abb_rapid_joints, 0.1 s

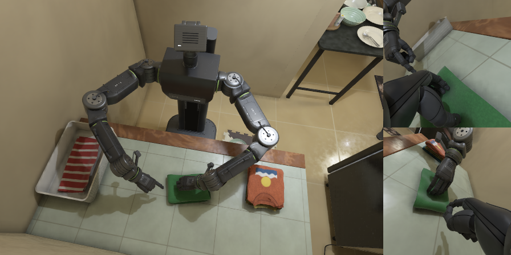R joints 102 33 -106 80 122 -52 -35, 581 -75 943, -1 -2 -100, 31 95 -3, 0, tips 28 66 79, 24 92 102, 4 34 54, -9 31 50, -19 31 46. L joints 86 40 -92 88 114 -57 -47, 534 84 885, 0 -2 -100, -6 100 -2, 49, tips 11 -9 104, 18 -71 106, 3 -72 106, -10 -71 102, -23 -73 92. Torso joints 645. Base. Camera 760 122 1909, -46 -7 -89, -18 98 2
T_ROB_R: MoveAbsJ [102.4,32.7,-106.4,80.3,121.6,-51.6,-34.8], vmax, fine, tool0;
T_ROB_R: g_MoveTo 0.0;
T_ROB_R: Set_thumb [27.9,65.8,79.2];
T_ROB_R: Set_index [24.1,92.4,101.9];
T_ROB_R: Set_middle [4.5,33.7,54.0];
T_ROB_R: Set_ring [-8.5,31.4,49.7];
T_ROB_R: Set_little [-18.8,31.2,45.6];
T_ROB_L: MoveAbsJ [85.7,39.8,-91.6,88.2,113.8,-56.6,-46.9], vmax, fine, tool0;
T_ROB_L: g_MoveTo 49.4;
T_ROB_L: Set_thumb [11.4,-9.1,104.4];
T_ROB_L: Set_index [17.8,-70.7,105.8];
T_ROB_L: Set_middle [3.5,-71.6,105.7];
T_ROB_L: Set_ring [-10.3,-71.2,102.2];
T_ROB_L: Set_little [-23.2,-72.6,91.6];
Set_torso [645.4];
Set_base [0.0,0.0,0.0];

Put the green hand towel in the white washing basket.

T_ROB_R: MoveAbsJ [102.4,32.7,-106.4,80.2,121.6,-51.7,-34.8], vmax, fine, tool0;
T_ROB_R: Set_thumb [27.5,66.3,79.5];
T_ROB_R: Set_index [24.0,91.9,101.9];
T_ROB_R: Set_middle [4.4,33.7,54.0];
T_ROB_R: Set_ring [-8.6,31.5,49.6];
T_ROB_R: Set_little [-18.6,31.2,45.6];
T_ROB_L: MoveAbsJ [86.6,41.4,-93.4,92.0,109.9,-52.7,-38.2], vmax, fine, tool0;
T_ROB_L: g_MoveTo 51.2;
T_ROB_L: Set_thumb [12.8,-8.1,104.6];
T_ROB_L: Set_index [16.8,-70.7,105.8];
T_ROB_L: Set_middle [3.5,-70.6,105.7];
T_ROB_L: Set_ring [-10.2,-70.7,102.3];
T_ROB_L: Set_little [-23.0,-72.3,92.2];
Set_base [-0.2,0.1,0.0];
